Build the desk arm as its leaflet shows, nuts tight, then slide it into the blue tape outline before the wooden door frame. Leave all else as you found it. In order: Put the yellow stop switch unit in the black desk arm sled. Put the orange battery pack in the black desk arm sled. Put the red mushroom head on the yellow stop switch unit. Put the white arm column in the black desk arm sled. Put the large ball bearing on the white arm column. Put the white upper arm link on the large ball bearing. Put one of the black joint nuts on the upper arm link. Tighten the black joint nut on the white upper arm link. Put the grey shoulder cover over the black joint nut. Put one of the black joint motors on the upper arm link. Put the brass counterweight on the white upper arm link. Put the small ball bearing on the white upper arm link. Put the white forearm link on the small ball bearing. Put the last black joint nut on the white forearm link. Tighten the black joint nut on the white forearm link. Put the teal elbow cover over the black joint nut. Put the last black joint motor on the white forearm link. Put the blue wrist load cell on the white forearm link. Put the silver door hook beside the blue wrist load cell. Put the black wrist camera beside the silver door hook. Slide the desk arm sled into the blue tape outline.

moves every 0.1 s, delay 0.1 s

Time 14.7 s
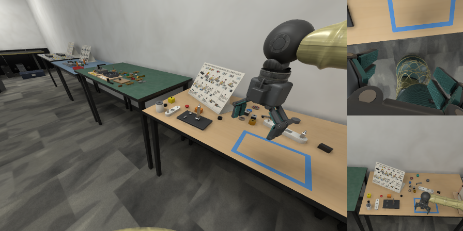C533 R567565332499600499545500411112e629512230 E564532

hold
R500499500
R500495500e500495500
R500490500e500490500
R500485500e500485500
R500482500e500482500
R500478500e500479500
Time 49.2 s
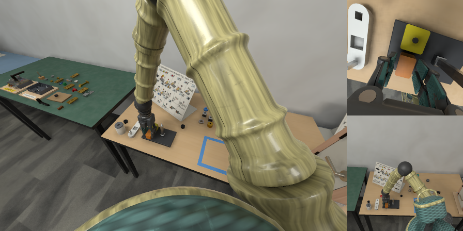C545 R465659373500600500594500466046e503494333 E484545

R495477531e516496505
R492488543500500500500e511508514
R490497549
R491503549500500500504
R492506546
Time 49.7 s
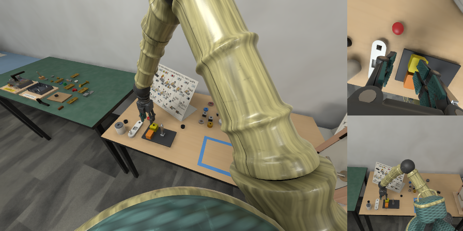C545 R461653395500600499594499466051e508499341 E484545

R493509541
R494515531
R495520522
R497518512
R499514504
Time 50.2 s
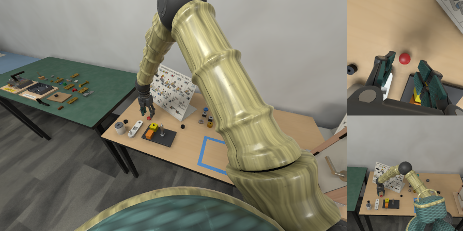C545 R458662411500600499594499466053e507512349 E484545

R500507500
hold
hold
hold
R500508499
R500516498
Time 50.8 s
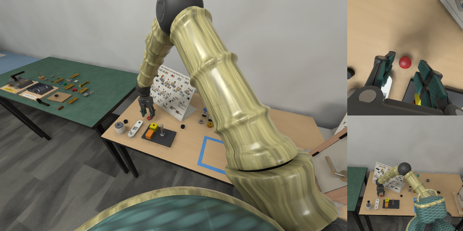C545 R458664411500600500594500466053e506514350 E484545

R500518499
R500515500501500500487
R500508499
R500502499500500500469
R500499500
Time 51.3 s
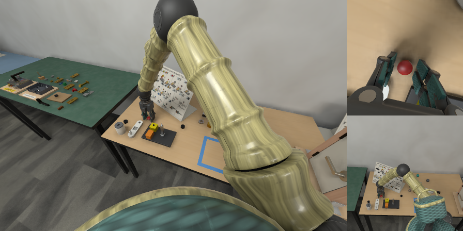C545 R458671411500600500594500466036e504518352 E484545

hold
hold
hold
R500492499501500500490
R501484498e507487496
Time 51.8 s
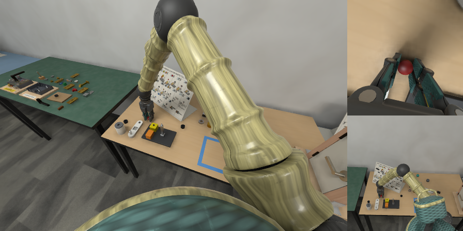C545 R458670410500600500594500466029e504517351 E484545

R504473492e512478492
R508466484e512469485
R513466474e511463479
R516471466499500500500e511463478
R516479465e510469480
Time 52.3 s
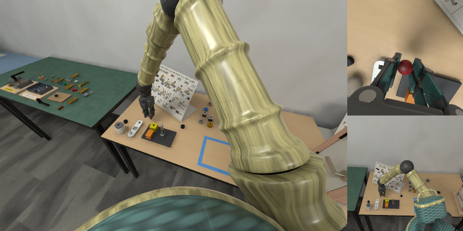C545 R463654400500600501594501466029e510500343 E484545

R515486469
R514496472
R512503475
R508509484
R503512493
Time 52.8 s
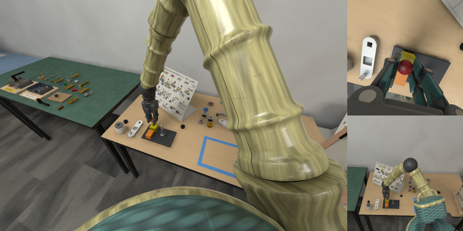C545 R470652386500600501594501466029e512492337 E484545

R500509499
hold
hold
hold
hold
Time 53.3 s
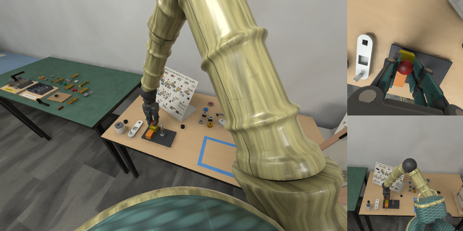C545 R470654386500600500594500466029e511493337 E484545

R500500500
R500500500
R500502500
R499504500
R499506500
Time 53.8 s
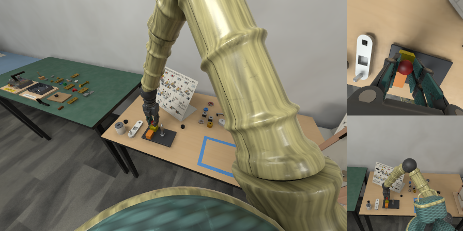C545 R470655386500600500594500466029e511494338 E484545

R500506500
R500505499
R500505500
R500507500
R500507500
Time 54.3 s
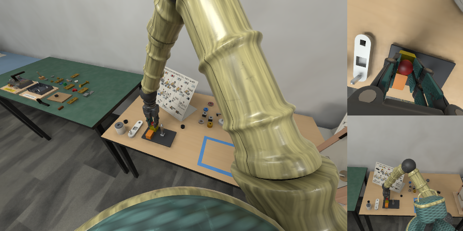C545 R470658386500600500594500466029e510495339 E484545

R500507500
R500506500
hold
hold
R500503500
R500502500499500500514
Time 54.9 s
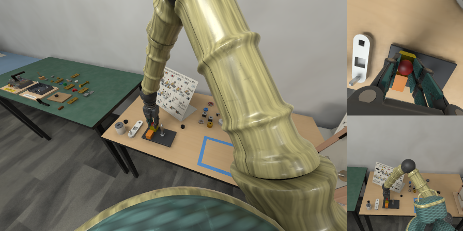C545 R470659386500600501594500465029e509496339 E484545

R500501500
hold
hold
hold
hold
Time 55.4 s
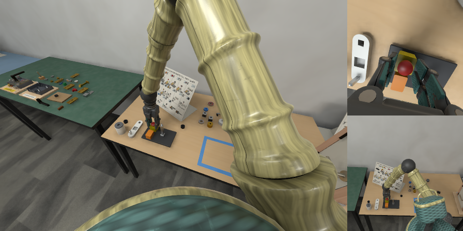C545 R470659386500600500594500465043e510496340 E484545

hold
R500492500
R497484499500501500504
R486479499500503500500
R474478498500505499509
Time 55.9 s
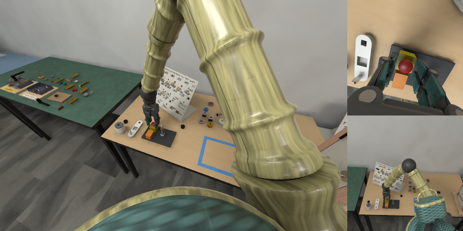C545 R469654386500600500593500464047e509493336 E484545

R462484498500507499500
R454492497500509500508e473505488
R449498498500511500500e468511489
R446500498500512500506e469514493
R447500497500511501500e481516502
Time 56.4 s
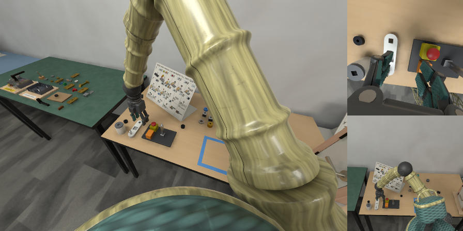C545 R445648385501600500586499449065e494496329 E484545

R453500497500509501504e492516509
R461501498500508501500e496516512
R466502499500507501504e497516513
R468506499500507501500e497518514
R472509499501506500500e493519510
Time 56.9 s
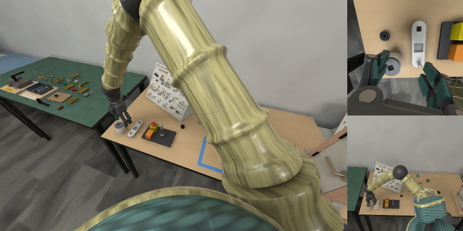C545 R422649383500600499577499436077e490505335 E484545

R482511499501504500500e493516507
R491511499e497511506
R497506500e500506504
R500502500500500501504e501502502
R500500500
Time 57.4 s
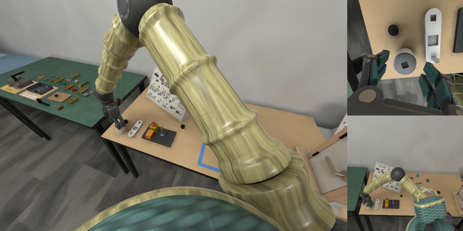C545 R415654383500600500573500432077e488511338 E484545

hold
R500500500500500500497
hold
hold
hold
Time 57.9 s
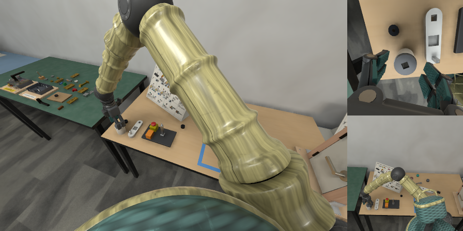C545 R415654383500600500573500432078e488511338 E484545

R500498499500497500500
R500496499500494500500
R500496500500491500500
R500498500500489500500
R500500500500488500500
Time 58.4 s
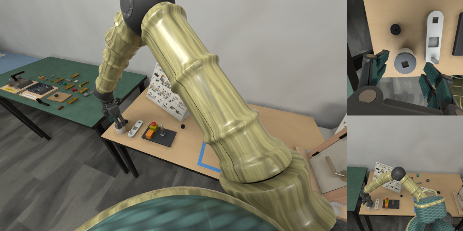C545 R415653383500600500580500440078e490510339 E484545

R500500500500488500500
R500499499500488500500
R500499499500488500500
R500500500500486500500
R500502500500484500500
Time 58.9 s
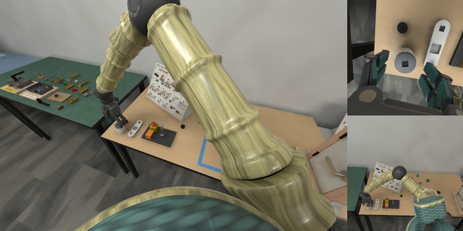C545 R415652383500600500592500460078e493511342 E484545

R500506499500482500500e508508510
R500510499500482500500e507511512
R500516500500486500500e502514510
R500521500500490500500e498515508
R500520499e496513506
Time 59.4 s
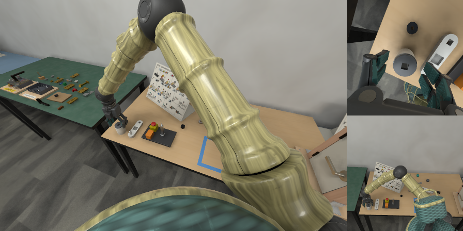C545 R415658383500600500599500489078e495518347 E484545

R500513500501498500500e496508503
R500507500
hold
hold
R500499500500501500487
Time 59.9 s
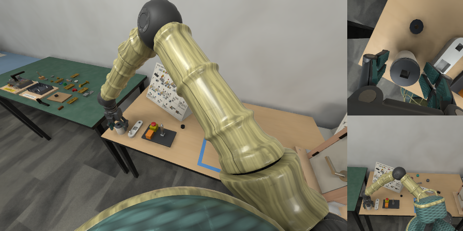C545 R415664383500600500600500493078e494520348 E484545

hold
R500500500500500500500
hold
hold
R500499500500500500481
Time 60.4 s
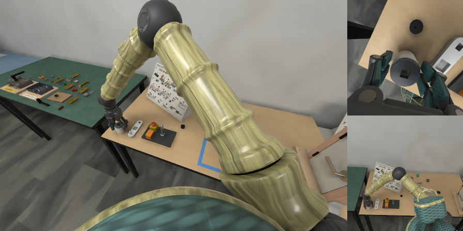C545 R415664383500600500600500492065e494520348 E484545

hold
hold
hold
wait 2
R500493500
R502485499
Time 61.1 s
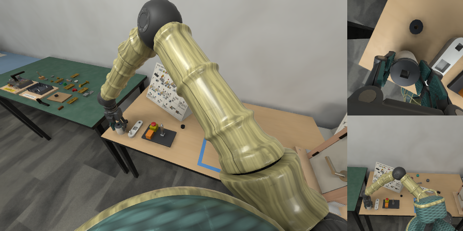C545 R415663383500600500600500492054e494520348 E484545

R507474498500501500500
R515467497500502500500
R529465495500503500500
R542468493499504500500e536464493
R550472492499506500500e540466494
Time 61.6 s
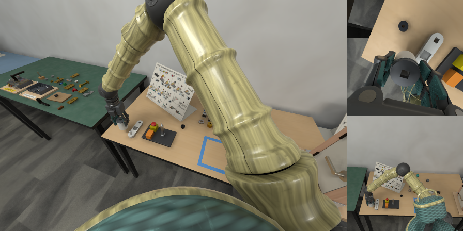C545 R428647381499600501599501488054e506504344 E484545

R554476492499506499500e540467491
R554478491499506499500e539469489
R554479491500507499500e539470488
R554478492500506499500e539472486
R552479492499506499500e539475485
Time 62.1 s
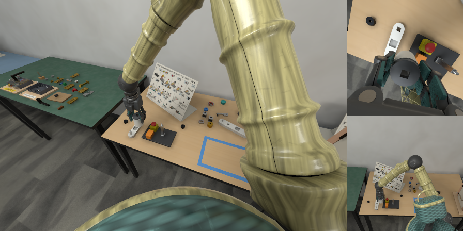C545 R457634377499600501597501476054e528486337 E484545

R545482492499505499500e535479486
R539485494499505499500
R534488495499504499500
R530491495500503499500
R528496496500503500500
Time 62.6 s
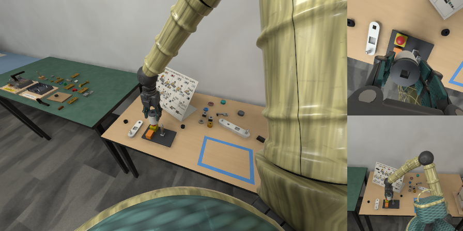C545 R478626373500600500595500468054e543476330 E484545

R525501496500503500500
R516507497e507500501
R507509499500501499500
R501507500
hold
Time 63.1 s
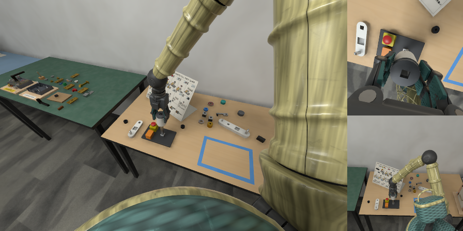C545 R486630372500600500594500465054e547476330 E484545

hold
hold
hold
R500501500500499500500
R500503500500497500500
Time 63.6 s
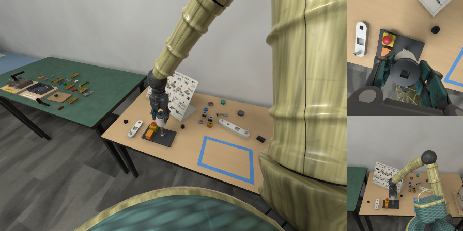C545 R486630372500600500594500466054e547476330 E484545

R500504500
R500505500
R500505499
R500505499
R500505500
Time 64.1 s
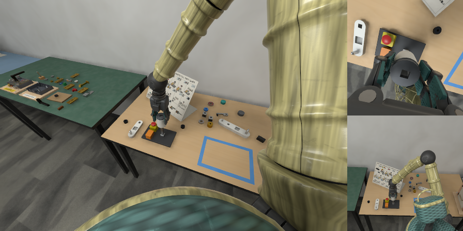C545 R486633372500600500595500468054e545478332 E484545

R500505500
R500505500
R500505499
R499504499
R499505500
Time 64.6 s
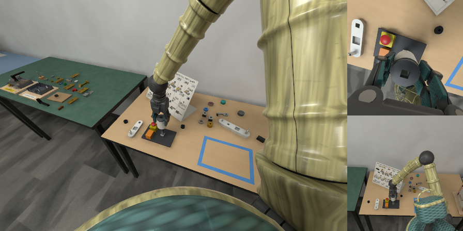C545 R486636372500600500595500468054e543479333 E484545

R500505500
R500505500
R500505499
R500505499
R500504500
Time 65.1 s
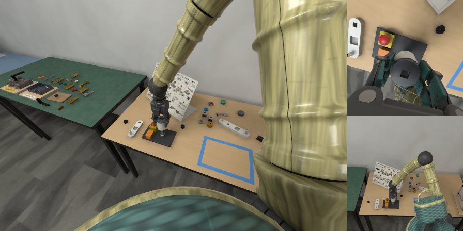C545 R486639372500600500595500468054e541481334 E484545

R500504500
R500503500
R500504499e502504504
Re503503503
hold
